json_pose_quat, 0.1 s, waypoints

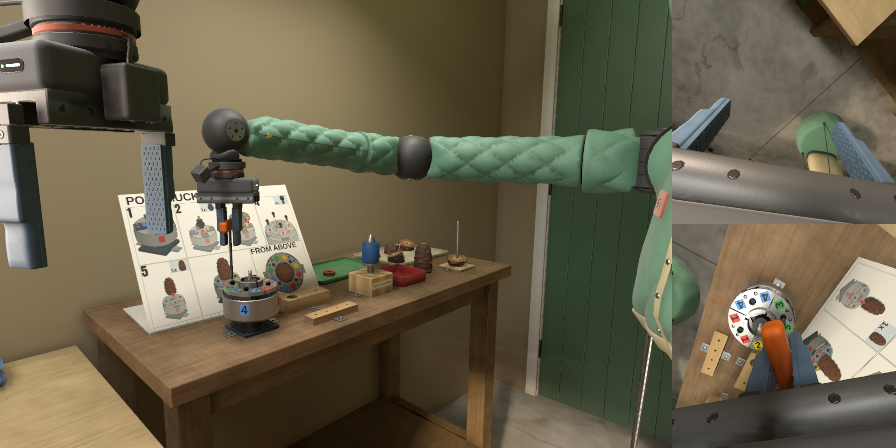R 910 50 183, 0 0 -100, 98 19 0, 15. L 706 566 294, 0 0 -100, 0 -100 0, 110. Base. Camera 447 827 350, 30 -94 -16, -95 -30 -1
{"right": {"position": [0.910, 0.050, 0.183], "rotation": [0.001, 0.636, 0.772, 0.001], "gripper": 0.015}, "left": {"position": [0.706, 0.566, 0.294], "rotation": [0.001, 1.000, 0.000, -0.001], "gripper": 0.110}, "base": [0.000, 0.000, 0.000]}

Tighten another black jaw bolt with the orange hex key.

{"right": {"position": [0.909, 0.050, 0.185], "rotation": [0.000, 0.442, 0.897, 0.001], "gripper": 0.006}, "left": {"position": [0.705, 0.566, 0.295], "rotation": [0.000, 1.000, 0.000, 0.000]}}
